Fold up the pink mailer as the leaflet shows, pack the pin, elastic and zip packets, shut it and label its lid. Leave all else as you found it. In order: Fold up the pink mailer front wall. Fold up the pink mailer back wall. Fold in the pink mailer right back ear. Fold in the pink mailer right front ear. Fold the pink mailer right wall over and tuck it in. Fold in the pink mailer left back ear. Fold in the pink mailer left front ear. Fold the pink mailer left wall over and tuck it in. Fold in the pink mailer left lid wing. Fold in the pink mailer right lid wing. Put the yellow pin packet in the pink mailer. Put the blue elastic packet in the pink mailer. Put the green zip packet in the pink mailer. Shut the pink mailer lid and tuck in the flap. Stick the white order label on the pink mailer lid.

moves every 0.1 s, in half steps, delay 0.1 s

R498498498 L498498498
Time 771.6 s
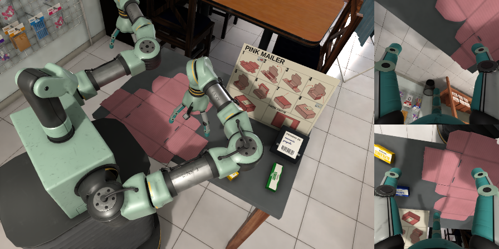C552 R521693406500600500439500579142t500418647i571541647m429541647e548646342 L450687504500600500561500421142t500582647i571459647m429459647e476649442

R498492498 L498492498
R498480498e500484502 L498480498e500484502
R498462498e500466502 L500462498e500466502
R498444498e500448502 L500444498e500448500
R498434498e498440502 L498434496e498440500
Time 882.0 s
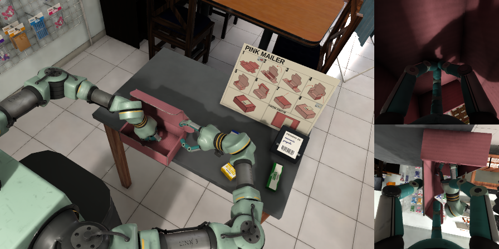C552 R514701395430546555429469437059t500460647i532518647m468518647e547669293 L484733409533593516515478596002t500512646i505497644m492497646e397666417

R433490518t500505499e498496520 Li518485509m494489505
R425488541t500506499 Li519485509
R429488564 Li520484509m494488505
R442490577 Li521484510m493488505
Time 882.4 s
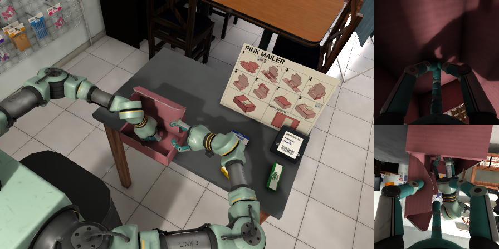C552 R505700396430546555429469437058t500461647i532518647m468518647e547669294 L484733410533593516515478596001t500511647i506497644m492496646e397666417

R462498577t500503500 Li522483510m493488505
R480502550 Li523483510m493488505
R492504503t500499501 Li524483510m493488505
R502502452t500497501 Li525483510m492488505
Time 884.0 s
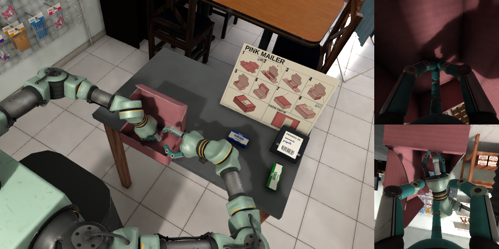C552 R500700388430546555430469436057t500464647i532518647m468518647e548668286 L484732410533593516515478596006t500511646i507496645m489491647e397666417

L494490497496488504500t500524500i558464498m468480499
L492486499493474507500t500526500i561463495m473486496
L490490499491462507500t500523500i556467492m485494498
L492498501491456507500i546473491m495500499
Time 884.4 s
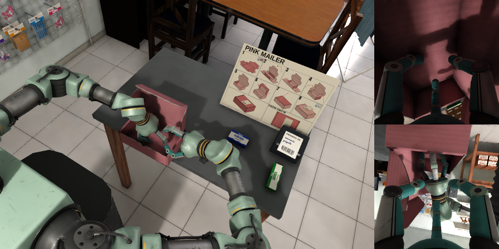C552 R500700388430546555430469436057t500464647i532518647m468518647e548668286 L485729410529594517504481598080t500543647i542474645m456472646e399664417

L494502504492452505500m500502500
L498502504492452505500i525485494m501502500
Rt500499500 L501498508494450503500i511494498
L503492508496452502500i497502502m501501500
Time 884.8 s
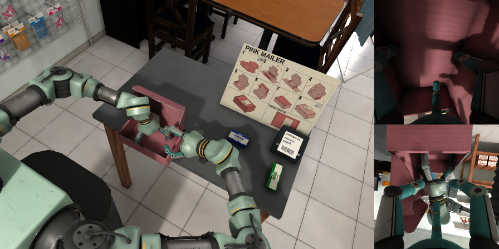C552 R500700388430546555430469436057t500464647i532518647m468518647e548668286 L484729411521596519481485597109t500550647i574456639m456474646e403663416

L505488510496452500500i488507506
L507488511498452500500i482510506
L510492517498460500500i479512506
L512498525500472500500i480512503
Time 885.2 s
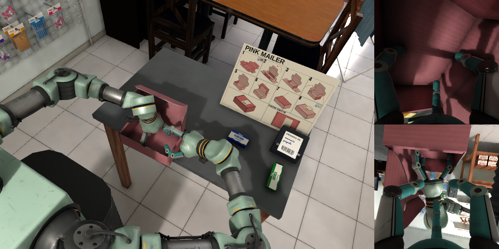C552 R500700388430546555430469436057t500463647i532518647m468518647e548668286 L485728413515597522455487589098t500550647i562464644m456475646e407663414

L515500535i485509501
L519500538500496500500
L522498542
L524498542m502501500
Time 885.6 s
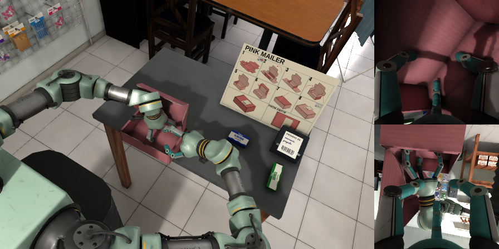C552 R500700388430546555430469436057t500463647i532518647m468518647e548668286 L488728419512597522448487584085t500550647i544474646m456475646e410663412

L522498540t500496500i495503500m506504500
L519498538500502500500t500494500i493504500m507504500
L517496533t500496500m504503500
L515496529t500500499i499501500m500501500
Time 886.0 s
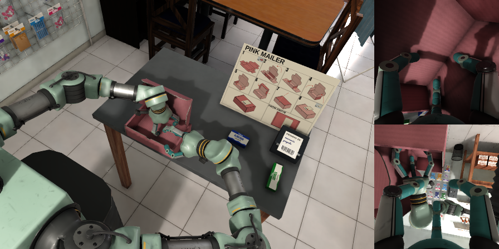C552 R500700388430546555430469436057t500463647i532518647m468518647e548668286 L493728426512597522448487585074t500545647i539477646m462478646e414663410

L510496521t500502500m498499500
Lt500503500i503499500m497498500
Lm497498500
Lt500502500i502499500
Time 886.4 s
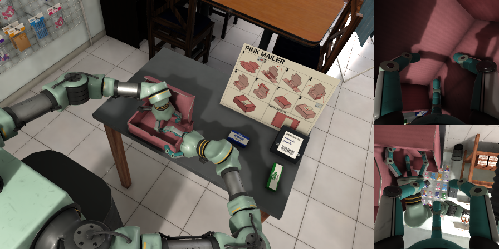C552 R500700388430546555430469436057t500463647i532518647m468518647e548668286 L495728429512597522449487585076t500547646i540477646m461477646e417662408

Li502499500m498499500
hold
Lt500501500
hold
L494498499t500501500
L492496501
Lt500501500i502499500m498499500
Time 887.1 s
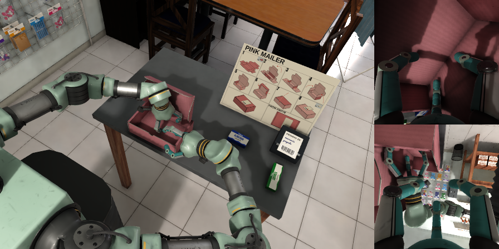C552 R500700388430546555430469436057t500463647i532518647m468518647e548668286 L495728429513597522449487585080t500549646i542476646m459476646e417662408

Lt500501500
hold
Lt500501500
hold
Rt500498500i502501500m498501500 L496496496
Rt500489500i509505500m491506500 L491486487
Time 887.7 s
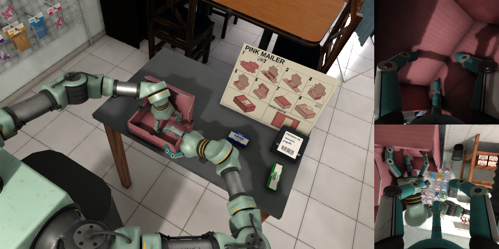C552 R500700388430546555430469436057t500463647i532518647m468518647e548668286 L494728429512597522449487585083t500549646i543475646m457475646e417662408

L484472475
Rm493504500 L475444466
Ri503502500 L467418463498500498500
L456402458494500497500
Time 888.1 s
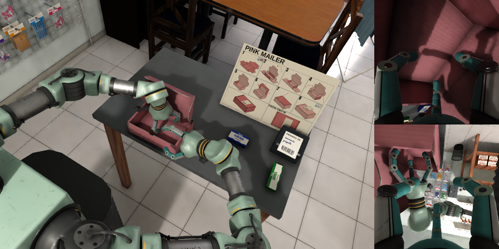C552 R500700388430546555430468436077t500453647i540523647m460523647e548668286 L492723426513597522449487585083t500550646i543475646m457475646e414660410

L444404451489498493500
L422418458487498493500
L402434478487498493500
L386456506
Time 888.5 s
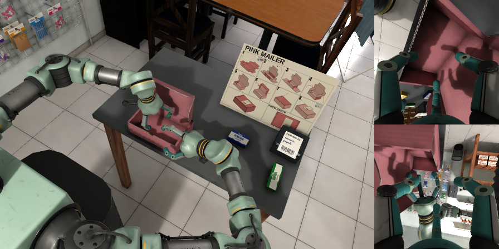C552 R500700388430546555430469436078t500453647i541524647m459524647e548668286 L482708418516597517448493585083t500550646i543475646m457475646e404652417

L376474529
L373488545
L376492555498500500500
L383494568
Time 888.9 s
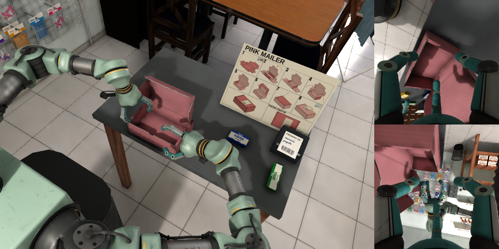C552 R500700388430546555430469436078t500453647i541524647m459524647e548668286 L460703425518597515447497585083t500550646i543475646m457475646e379649424

L395494581
L406494594
L416494601
L432494592
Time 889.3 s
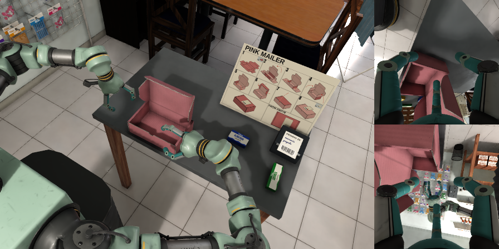C552 R500700388430546555430469436078t500453647i541524647m459524647e548668286 L445703437518597514447497585083t500550646i543475646m457475646e366649425

L448496575
L468496547
hold
hold
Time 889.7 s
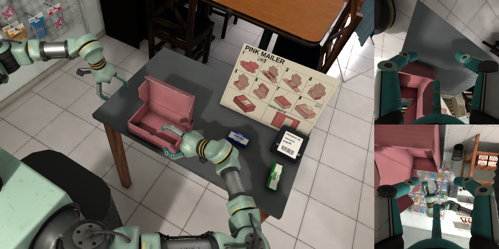C552 R500700388430546555430469436078t500453647i541524647m459524647e548668286 L437702450518597514447497585083t500550646i543475646m457475646e358648425

hold
L498498498
hold
hold
R498498496
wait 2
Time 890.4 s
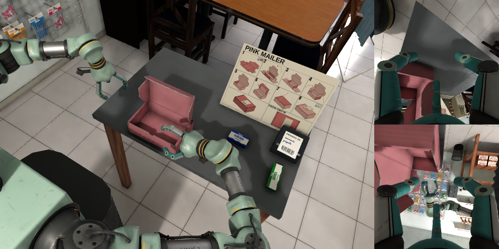C552 R500700388430546555430469436078t500453647i541524647m459524647e548668286 L437702450517597514447497585083t500550646i543475646m457475646e358648425

hold
hold
B505494502
B514483505
B523472508
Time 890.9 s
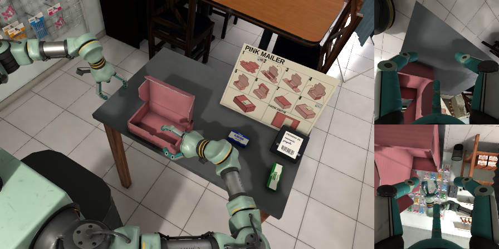C552 R500699388430546555430469436078t500453647i541524647m459524647e549668286 L437702450518597514447497585083t500550646i543475646m457475646e358648425

B527468509
R512502499 B525471508
B517481505
hold
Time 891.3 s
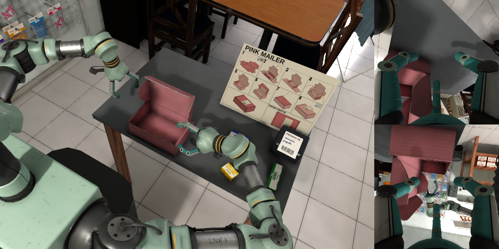C552 R516701394428545553432468435078t500453647i541524647m459524647e565669292 L451703454516598514445497584083t500550646i543475646m457475646e372648426

hold
hold
hold
hold
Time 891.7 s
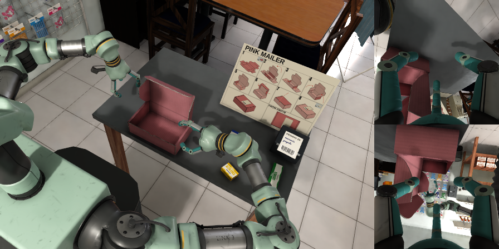C552 R515699394428546553432469434078t500453647i541524647m459524647e567668293 L449702454518597515445497583083t500550646i543475646m457475646e371648426

hold
hold
hold
hold
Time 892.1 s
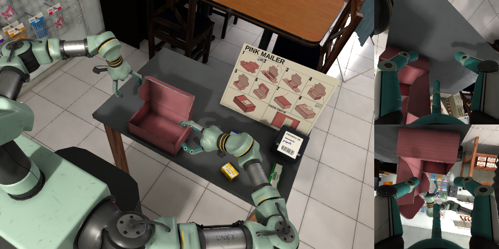C552 R517700394428546553432468434078t500453647i541524647m459524647e567668293 L452703454517598514445497583083t500550646i543475646m457475646e373648427

hold
hold
hold
hold
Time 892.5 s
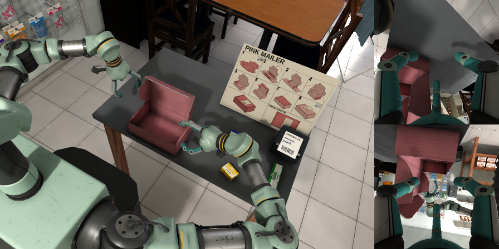C552 R516700394428546553432469434078t500453647i541524647m459524647e567668293 L451702454517597515445497583083t500550646i543475646m457475646e373648427

R513498491495500492500
R527498482490500483500
R544500472484500473500
R553500467479500468500
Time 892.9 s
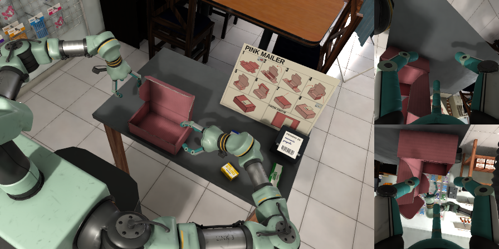C552 R518700393430549552431470435078t500453647i541524647m459524647e568666292 L451702454517597515445497583083t500550646i543475646m457475646e373648427

R561502467477500464500
R565502464477500462500
R565502464476500460500
R565502464475500460500
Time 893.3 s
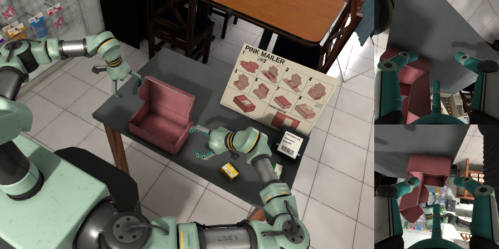C552 R528701387441568544425476438078t500453647i541524647m459524647e569658291 L451702454517597515445497583083t500550646i543475646m457475646e373648427

R563502464475498460500
R563504464475498462500
R561504465475498462500
R561504465475500462500
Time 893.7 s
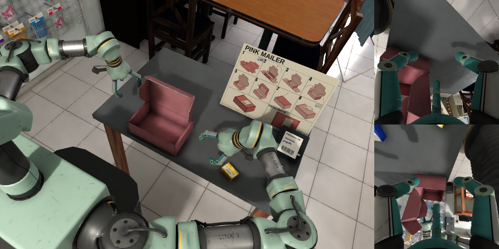C552 R540703381459585533421484441078t500453647i541524647m459524647e570651291 L451702454517597515445497583083t500550646i543475646m457475646e373648427

R561504467477500462500
R561506467477500462500
R559518467477498464500
R552530469477498466500
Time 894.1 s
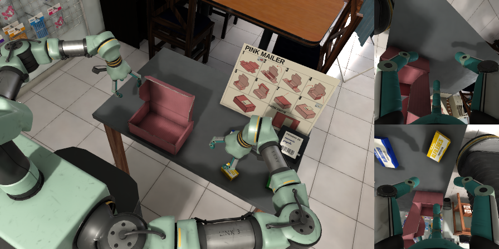C552 R551704375478595520419494442078t500453647i541524647m459524647e570645293 L451702454517597515445497583083t500550646i543475646m457475646e373648427

R534542479
R517548489491500487500
R506536496
R500518498500500498500
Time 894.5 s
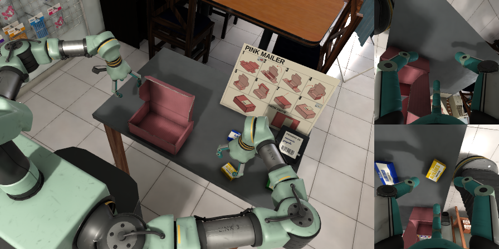C552 R559711371492599510419500442078t500453647i541524647m459524647e570644295 L451702454517597515445497583083t500550646i543475646m457475646e373648427

R498504498
hold
hold
hold
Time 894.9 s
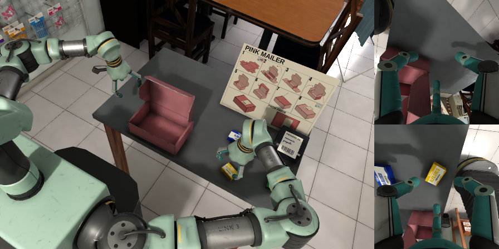C552 R559714371493599510419500442078t500453647i541524647m459524647e570646295 L451702454517597515445497583083t500550646i543475646m457475646e373648427

R498512498500498500500
R498528500
R496546500500496498500
R496556500
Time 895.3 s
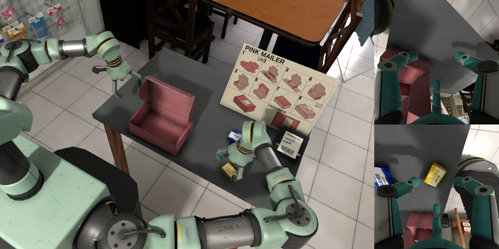C552 R559717371493599510419500441078t500453647i541524647m459524647e570647295 L451702454517597515445497583083t500550646i543475646m457475646e373648427

R498560498
R498556498500498500500
R498548498e497518510
R498538498
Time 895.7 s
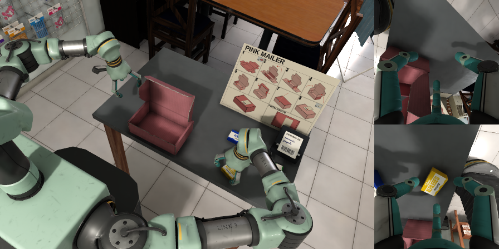C552 R559727371493599509420500440078t500453647i541524647m459524647e569651297 L451702454517597515445497583083t500550646i543475646m457475646e373648427

R498522498
hold
hold
hold
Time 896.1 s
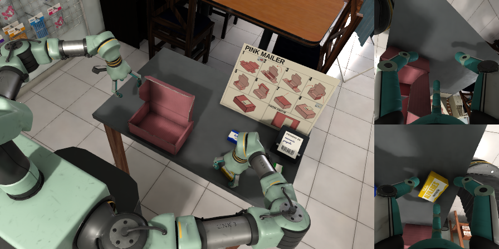C552 R559731371493599509420500440078t500453647i541524647m459524647e569653298 L451702454517597515445497583083t500550646i543475646m457475646e373648427

Rt500504500i496498500m504498500
Rt500512500i490494500m510494500
Rt500512500i490494500m510494500
Rt500512500i490494500m511494500
Rt500502499i498499499m503499499
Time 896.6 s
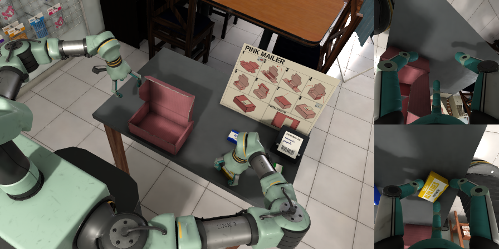C552 R559731371493599509420500440058t500464647i532519647m468519647e569653298 L451702454517597515445497583083t500550646i543475646m457475646e373648427

Rt500504498i494497498m505497498
Rt500508498i491494497m508494497
Rt500510498i490493497m509494497
Rt500510498i491492497m507494498
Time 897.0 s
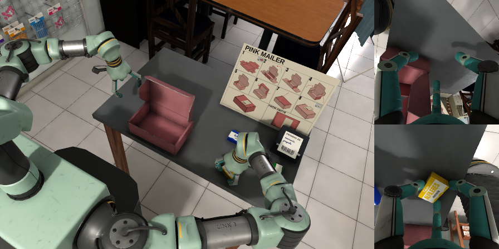C552 R559731371493599509420500440050t500465646i528518646m473516646e569653298 L451702454517597515445497583083t500550646i543475646m457475646e373648427

Rt500510497i492491497
hold
Ri493491497m504495498
Ri496492498m503494499
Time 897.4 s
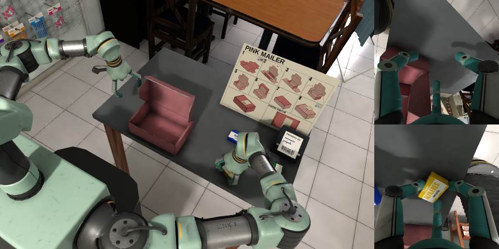C552 R559731371493599509420500440047t500465646i526517645m475516645e569653298 L451702454517597515445497583083t500550646i543475646m457475646e373648427

hold
hold
Ri497491498m502493498
R498494500
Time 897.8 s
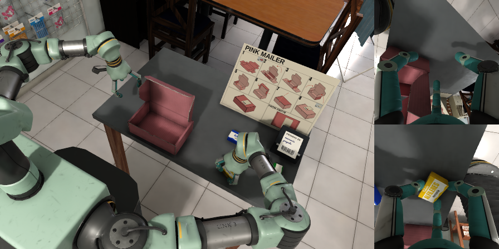C552 R559731371493599509420500440047t500465646i526516645m476516646e569653298 L451702454517597515445497583083t500550646i543475646m457475646e373648427

R498484500
R498468500i498492498m500493499
R498444498
R498424498
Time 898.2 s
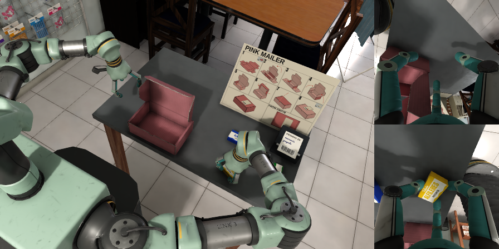C552 R559728371493599509420500440047t500465647i526516645m475515645e569652298 L451702454517597515445497583083t500550646i543475646m457475646e373648427

R498408498
R498404498
R498416498
R498436498
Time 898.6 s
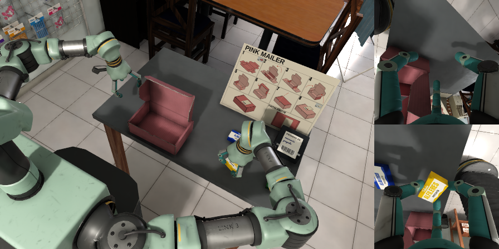C552 R559714371493599510420501440047t500464647i526515645m475515645e570646296 L451702454517597515445497583083t500550646i543475646m457475646e373648427

R498462498
R498480500
Ri499492499m499493499
hold
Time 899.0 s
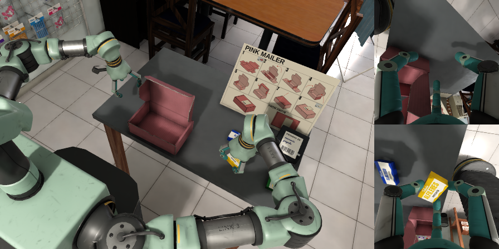C552 R559708371493599509420500440047t500464647i526515645m475515645e570642295 L451702454517597515445497583083t500550646i543475646m457475646e373648427

hold
R480496506500508500500
R461494515500518500500
R432492528500530498500
R413490536500540498500
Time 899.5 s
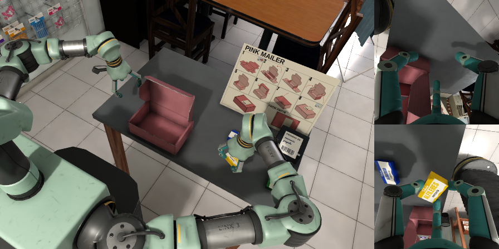C552 R557708372494599509418500443047t500464647i526515645m475515645e570642297 L451702454517597515445497583083t500550646i543475646m457475646e373648427

R401488541500544498500
R397488543500546500500
R399488545500548500500
R400490547502548500500
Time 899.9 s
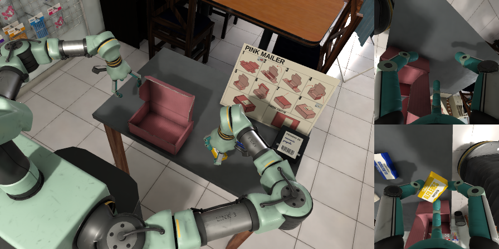C552 R542706379497599510407501464047t500464647i526515645m475515645e568643307 L451702454517597515445497583083t500550646i543475646m457475646e373648427

R402492551502548500500
R404494554502548500500e458504596
R407496558502548500500
R409496560504548500500
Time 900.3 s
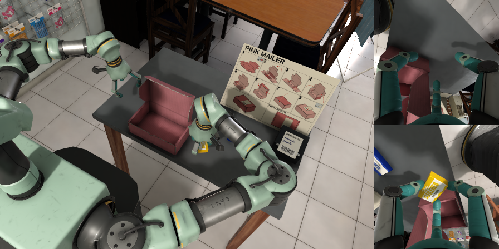C552 R525705388500599511400501491047t500464647i526515645m475515645e562644321 L451702454517597515445497583083t500550646i543475646m457475646e373648427

R409498562504548500500
R411498562504548502500
R411498562504548502500
R413502562504546502500
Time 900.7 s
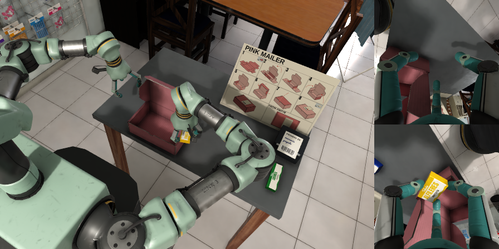C552 R511705399504599512402502519047t500464647i526515645m475515645e553645337 L451702454517597515445497583083t500550646i543475646m457475646e373648427

R423520563506542499500
R437544562504536500500
R466570553504524500500
R491588541
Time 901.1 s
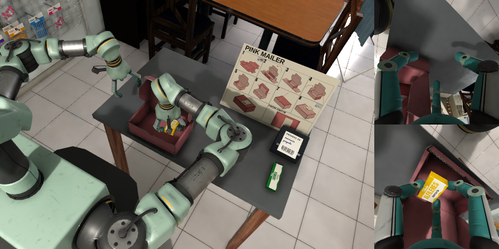C552 R496710411507599513411501545047t500464647i526515645m475515645e539651353 L451702454517597515445497583083t500550646i543475646m457475646e373648427

R506592524
R507584509
R504566502
R500548498
